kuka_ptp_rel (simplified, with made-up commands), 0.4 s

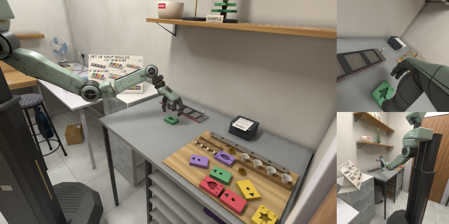R joints 75 48 63 -24 -82 38, 213 -761 72, 0 -2 -100, -44 -90 2, 79, tips 20 7 149, 31 105 150, 9 105 149, -14 48 80. Torso joints 594. Base. Camera -752 -717 594, 88 -2 -48, 0 -100 3

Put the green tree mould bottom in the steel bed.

PTP_REL {A1 -2.18, A2 4.74, A3 -10.29, A4 -7.87, A5 -3.89, A6 18.20}
GRIP(79.0)
